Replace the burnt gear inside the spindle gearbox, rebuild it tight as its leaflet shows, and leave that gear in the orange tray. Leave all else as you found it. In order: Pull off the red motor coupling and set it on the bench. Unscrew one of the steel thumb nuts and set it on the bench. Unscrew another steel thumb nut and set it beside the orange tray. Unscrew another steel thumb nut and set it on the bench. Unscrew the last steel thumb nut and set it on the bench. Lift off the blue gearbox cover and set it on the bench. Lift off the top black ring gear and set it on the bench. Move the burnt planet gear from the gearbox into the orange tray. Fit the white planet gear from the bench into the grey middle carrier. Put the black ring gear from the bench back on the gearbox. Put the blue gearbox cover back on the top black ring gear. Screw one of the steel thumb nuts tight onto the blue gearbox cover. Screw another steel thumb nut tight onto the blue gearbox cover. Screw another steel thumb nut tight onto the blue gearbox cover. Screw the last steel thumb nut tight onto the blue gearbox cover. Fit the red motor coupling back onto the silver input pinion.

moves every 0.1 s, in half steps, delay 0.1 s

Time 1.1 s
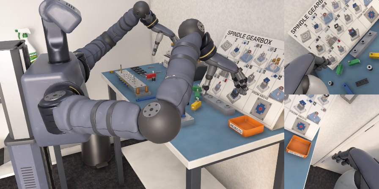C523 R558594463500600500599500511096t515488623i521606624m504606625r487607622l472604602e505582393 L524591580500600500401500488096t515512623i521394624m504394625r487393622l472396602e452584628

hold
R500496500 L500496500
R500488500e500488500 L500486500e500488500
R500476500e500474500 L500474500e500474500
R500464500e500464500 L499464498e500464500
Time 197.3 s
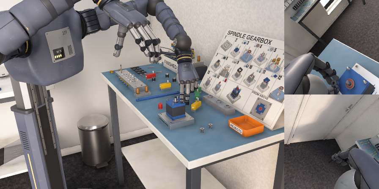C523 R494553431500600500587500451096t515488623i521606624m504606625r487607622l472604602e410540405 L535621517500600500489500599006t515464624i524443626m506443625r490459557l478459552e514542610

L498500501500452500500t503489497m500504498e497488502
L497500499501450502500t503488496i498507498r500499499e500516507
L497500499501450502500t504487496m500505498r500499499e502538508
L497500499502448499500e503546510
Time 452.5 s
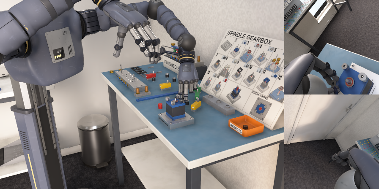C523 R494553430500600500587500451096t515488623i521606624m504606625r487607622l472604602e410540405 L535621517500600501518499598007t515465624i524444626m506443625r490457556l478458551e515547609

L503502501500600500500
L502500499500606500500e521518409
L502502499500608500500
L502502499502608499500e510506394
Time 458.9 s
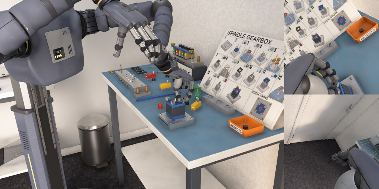C523 R494553430500600500587500451096t515488623i521606624m504606625r487607622l472604602e410540405 L535622517500600500404500471012t515469624i524443626m506442625r490460566l479461559e520544582

L498500501500608500500t501488497i499504498m500507498r500500497l501500497e483488593
L498500501498606501500i499506498r500500497
L498498501498604501500i499507497r500500497l501499498e476492581
L498498501498590501500r500500497l500500498
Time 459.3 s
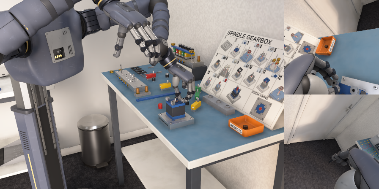C523 R494553431500600500587500451096t515488623i521606624m504606625r487607622l472604602e410540405 L535622517500600501414499550007t517465624i524442625m506445625r490460562l479461556e516541601

L498500501498574501500t498492497m499506497l500500498e486472527
L498500501499566503500r500500497l500500498
L498498501499558503500
L498498501498548501500t498492498r500499497l500499498
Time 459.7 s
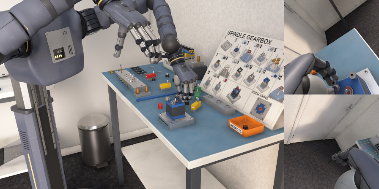C523 R494553430500600500587500451096t515488623i521606624m504606625r487607622l472604602e410540405 L535622517500600501455499589006t516465623i524442625m505445625r490460559l479460554e513535608

L501498502498542501500e501520509
L501498502498542501500e503554521
L501498502500544500500t498493498i499506499r499499499l500499499
L501498502500554500500t498492497i499506498
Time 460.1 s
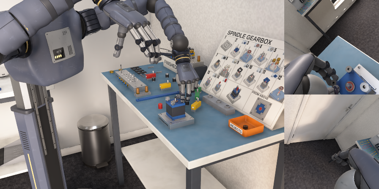C523 R494553430500600500587500451096t515488623i521606624m504606625r487607622l472604602e410540405 L535622517500600501487499599006t516465624i524443625m505445625r490459557l478459552e513539610

L500498500500564500500t498494498m501505498r500499499l500499499
L498500501498570501500t498492498r500498499
L498500501498582501500t498491497
L498500501500596500500e521526430
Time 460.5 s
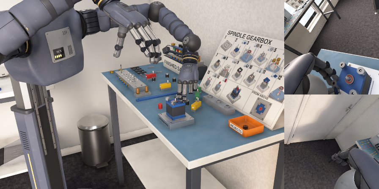C523 R494553430500600500587500451096t515488623i521606624m504606625r487607622l472604602e410540405 L535622517500600500536500593007t515466624i524443625m507445625r490457556l478458551e515549608

L500500500500606500500m499506497
L500498500500608500500t499493498i499504499e519510398
L500498500500608500500t499491498i499505499
L500498500502610499500t499491497
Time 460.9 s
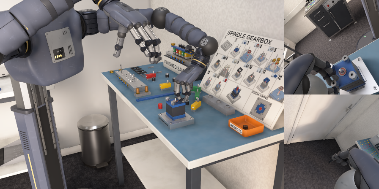C523 R494553430500600500587500451096t515488623i521606624m504606625r487607622l472604602e410540405 L535622517500600499592501540007t515466624i524443625m506445625r490457556l478458551e520554590

L500500500502608499500e497496404
L500500500502608499500
L500498500501608497500
L500498500501608497500e492484447
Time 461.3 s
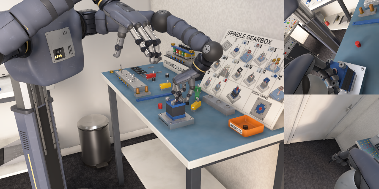C523 R494553430500600500587500451096t515488623i521606624m504606625r487607622l472604602e410540405 L535622517499600499591501459006t515466624i524443625m506445625r490457556l478458551e520554570

L500498500501588497500
L500498500501558497500
L502498499501530497500
hold
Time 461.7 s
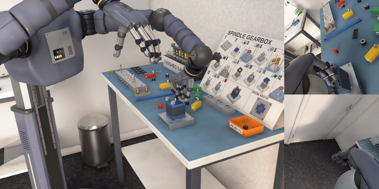C523 R494553430500600500587500451096t515488623i521606624m504606625r487607622l472604602e410540405 L535622517499600499555500417006t515466624i524443625m506445625r490457556l478458551e518552563

L501498502502502499500
Lt498494498i499504498m500505498
Lt498495499i499503499m500504499
Lt499498499i499501499m500502499
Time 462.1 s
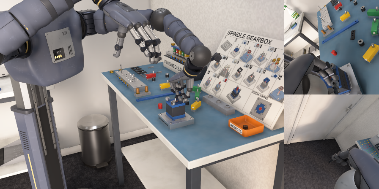C523 R494553430500600500587500451096t515488623i521606624m504606625r487607622l472604602e410540405 L535622517499600500554501416007t515466624i524443625m506445625r490457556l478458551e518552562

L501496502499496498500t501500500i500500501m500500499
L502494499499486498500t500501499i500498500m500498499
L502494499500472500500t500502500i500497500m500497500
L501496502500444500500t500503500m500498500e504504514
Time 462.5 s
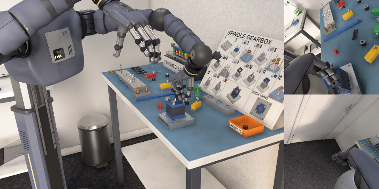C523 R494553430500600500587500451096t515488623i521606624m504606625r487607622l472604602e410540405 L535621517500600500560500420010t515467624i524441626m506442625r490457556l478458551e518552562

L501498502500414500500t500501500i500498500
L501500502500398500500e508512549
L499502503500394500500
L499500503500392500500m500500499e506500585
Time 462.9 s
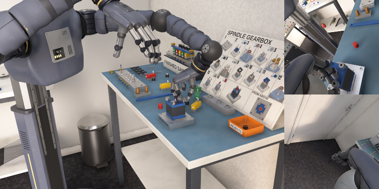C523 R494553430500600500587500451096t515488623i521606624m504606625r487607622l472604602e410540405 L535621517500600501596500474014t515469624i524439626m506440625r490457556l478458551e519554568

L499500503498392501500
L498498501497392499500e496492604
L498498501499394498500
L498498501499394498500
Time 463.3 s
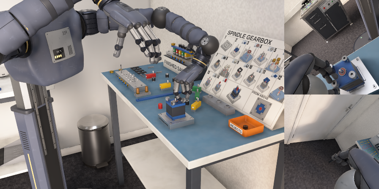C523 R494553430500600500587500451096t515488623i521606624m504606625r487607622l472604602e410540405 L535620517500600501585499553014t515469624i524439626m506440625r490457556l478458551e520553588

L498500501497392499500e476478593
L498500501497402499500
L498500501499416498500
L497500499499424498500e486448524
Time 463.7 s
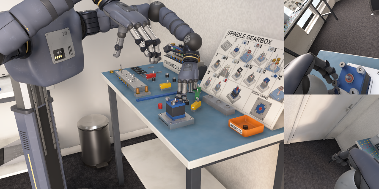C523 R494553431500600500587500451096t515488623i521606624m504606625r487607622l472604602e410541405 L535621517500600501524499597014t515469624i524439626m506440625r490457556l478458551e515549607

L497498499497434499500i500499499m500499500
L497498499498446501500
L497500499500452500500i500499500m500498500r500501502l500501501e496466493
L497500499500452500500t500500501m500498501r500504504l501502505e498494501
